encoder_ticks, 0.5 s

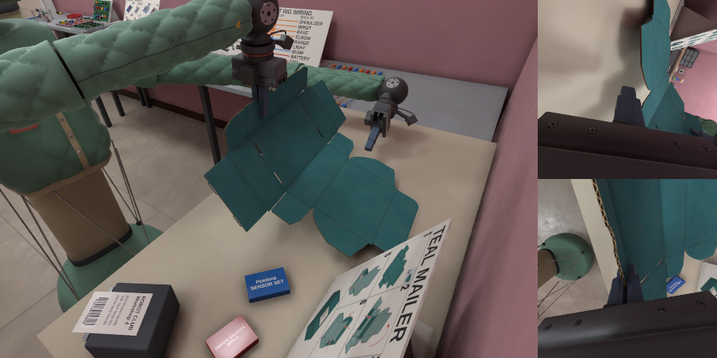R joints 105 -7 -87 73 105 -96 -21, 699 353 261, -3 -1 -100, 98 22 -3, 3. L joints 57 66 -50 63 135 -88 4, 823 663 61, 18 -86 -48, 12 -47 87, 0. Torso joints 505. Base. Camera 1189 -92 586, -58 53 -62, 71 70 -6
3248,1967,1063,2877,3247,957,1806,3,2701,2800,1479,2759,3584,1045,2098,0,505,0,0,2048

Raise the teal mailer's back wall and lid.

3257,1969,1070,2881,3244,954,1810,0,2673,2771,1493,2718,3601,1051,2052,0,505,0,0,2049
